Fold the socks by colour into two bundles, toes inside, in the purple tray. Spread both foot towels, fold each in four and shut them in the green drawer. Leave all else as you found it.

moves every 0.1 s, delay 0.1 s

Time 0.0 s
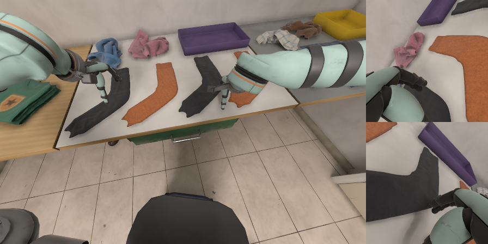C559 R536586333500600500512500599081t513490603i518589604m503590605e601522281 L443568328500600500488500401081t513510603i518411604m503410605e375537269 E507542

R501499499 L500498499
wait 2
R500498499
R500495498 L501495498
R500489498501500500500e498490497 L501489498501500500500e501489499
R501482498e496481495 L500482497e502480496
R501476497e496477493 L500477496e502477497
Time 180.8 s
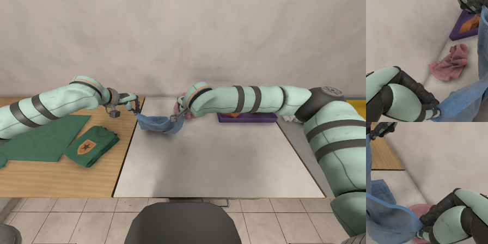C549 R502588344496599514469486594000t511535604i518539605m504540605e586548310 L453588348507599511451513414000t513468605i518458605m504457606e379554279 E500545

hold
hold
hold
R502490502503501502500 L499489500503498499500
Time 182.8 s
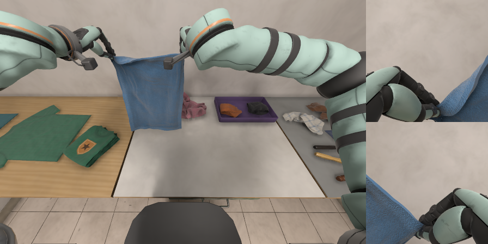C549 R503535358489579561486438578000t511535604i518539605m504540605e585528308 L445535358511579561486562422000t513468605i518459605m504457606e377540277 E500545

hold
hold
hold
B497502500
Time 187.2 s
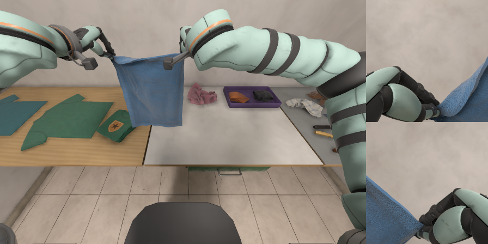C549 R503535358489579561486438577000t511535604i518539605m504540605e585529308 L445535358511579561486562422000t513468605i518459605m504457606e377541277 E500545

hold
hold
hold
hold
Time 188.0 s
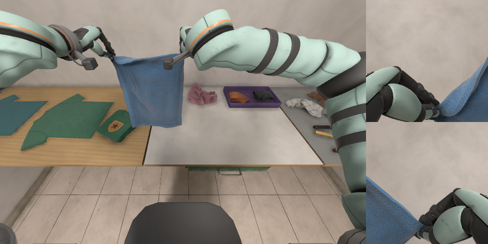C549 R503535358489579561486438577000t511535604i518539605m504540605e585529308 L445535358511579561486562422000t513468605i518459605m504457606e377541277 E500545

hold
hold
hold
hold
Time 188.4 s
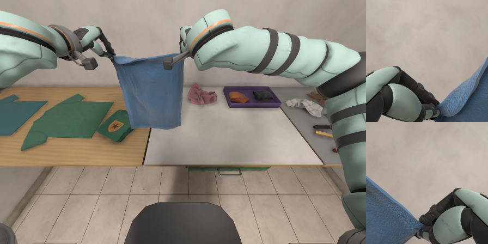C549 R503535358489579561486438577000t511535604i518539605m504540605e585529308 L445535358511579561486562422000t513468605i518459605m504457606e377541277 E500545

hold
hold
hold
hold
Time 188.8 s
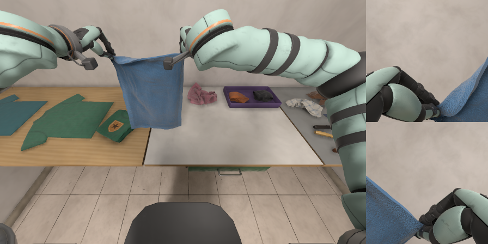C549 R503535358489579561486438577000t511535604i518539605m504540605e585529308 L445535358511579561486562422000t513468605i518459605m504457606e377541277 E500545

hold
hold
hold
hold
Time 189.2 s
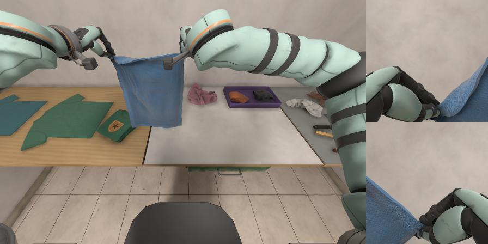C549 R503535358489579561486438577000t511535604i518539605m504540605e585529308 L445535358511579561486562422000t513468605i518459605m504457606e377541277 E500545

hold
hold
hold
hold
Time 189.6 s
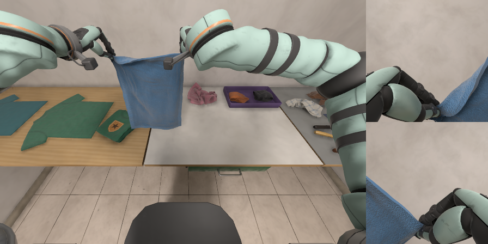C549 R503535358489579561486438577000t511535604i518539605m504540605e585529308 L445535358511579561486562422000t513468605i518459605m504457606e377541277 E500545

hold
hold
hold
hold
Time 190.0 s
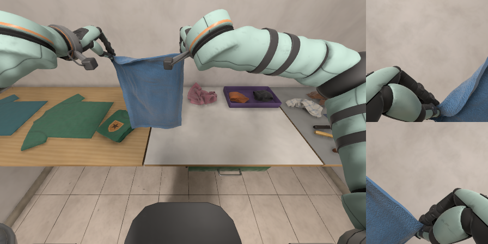C549 R503535358489579561486438577000t511535604i518539605m504540605e585529308 L445535358511579561486562422000t513468605i518459605m504457606e377541277 E500545

hold
hold
hold
hold
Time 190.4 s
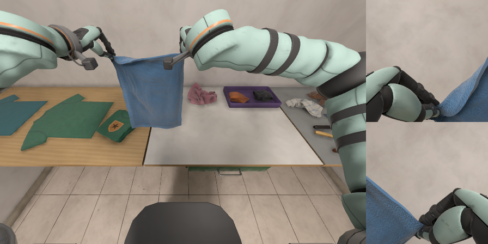C549 R503535358489579561486438577000t511535604i518539605m504540605e585529308 L445535358511579561486562422000t513468605i518459605m504457606e377541277 E500545

hold
hold
hold
R505499507501500500500 L505499507501500500500
R509500516502500500500 L509500516502500500500
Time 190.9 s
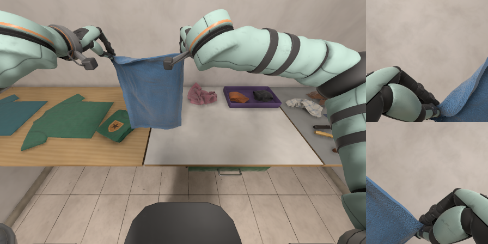C549 R503535359489579561486438577000t511535604i518539605m504540605e586529308 L446535358511579561486562423000t513468605i518459605m504457606e378541279 E500545

R512501523502500501500 L512500522502500500500
R514500526502500501500 L513500525502499499500
R515500527503500501500 L514501527503499499500
R515500527504500501500 L514500527504500500500
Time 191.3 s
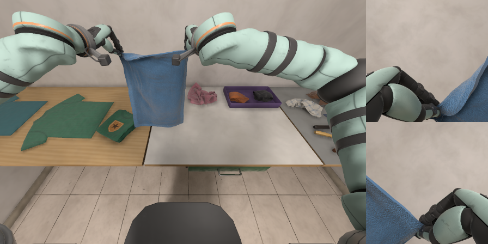C549 R508536370488577563486436576000t511535604i518539605m504540605e589533307 L450536369511577563487564424000t513468605i518459605m504457606e385546288 E500545

R515501528504500501500 L514500528504500500500
R515501528503500501500e504504499 L514501528504500499500
R514501528503500501500 L513501528504499499500
R513501528503500500500 L512501527
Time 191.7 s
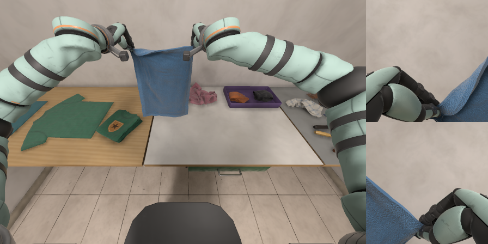C549 R514537383487574566487432573000t511535604i518539604m504540605e591535307 L456537382511574567488567427000t513468605i518459605m504457606e394550297 E500545

R511502526503500500500 L511501526503500500500
R510501523503500501500 L509501523504500500500
R508501520503500501500 L507502520504500499500
R507502519503500501500 L506502519503500499500
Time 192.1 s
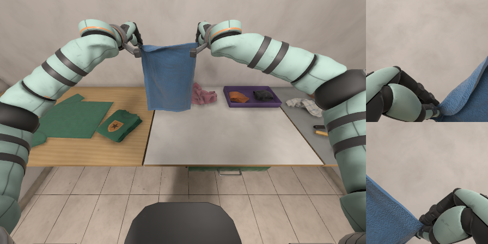C549 R519538395487571569487430570000t511535604i518539604m504540605e589537308 L461538394511571569488570430000t513468605i518459605m504457606e402552302 E500545

R506503518503500501500 L505503519503500499500
R506504518504500501500 L505503518503500499500
R506505518e492504503 L505504518503500500500e514501507
R506505518503500500500 L505505518503500500500e514501507
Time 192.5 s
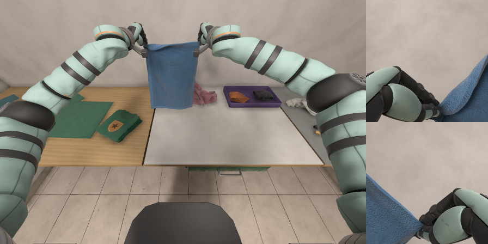C549 R522540404486568572487427567000t511535604i518539604m504540605e587540309 L463540403512568572489573433000t513468605i518459605m504457606e408554306 E500545

R505505517503500500500 L505505516503500499500e515503507
R504506515503500501500 L504505516503500499500
R505504515503501501500 L503504515503500500500
R504505514503500501500 L503505514503499500500
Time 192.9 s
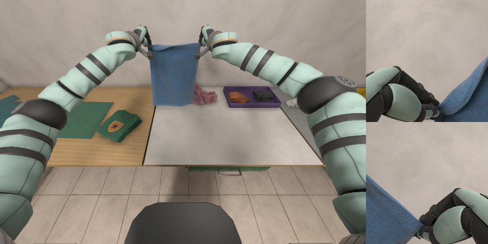C549 R524544412486565575488424564000t511535604i518539604m504540605e583543310 L465544412513565575489576435000t513468605i518459605m504457606e413555308 E500545

R504504513 L503504513
R504504512502500501500 L504504512502500500500
R504502511503501501500 L503504511503500499500
R503502509 L502502509
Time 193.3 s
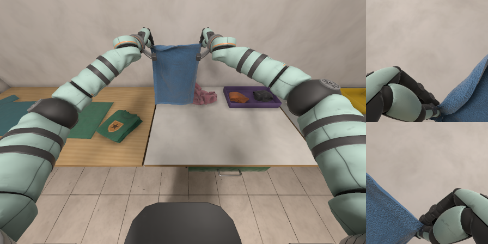C549 R525546419485563577489422562000t511535604i518539604m504540605e578545312 L466546418512563577490578438000t513468605i518459605m504457606e419556310 E500545

R502501505501500500500 L501500505501500500500
hold
hold
Ri495474483
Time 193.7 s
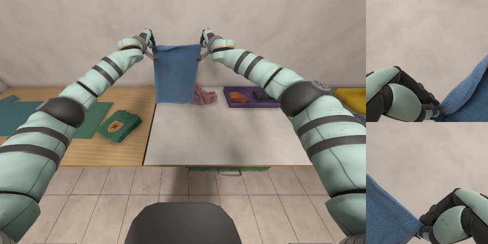C549 R526547421485562577489421561000t511535604i518539604m504540605e577546312 L467547421513562578490579439000t513468605i518459605m504457606e421556311 E500545

hold
hold
R500498498 L500499498
hold
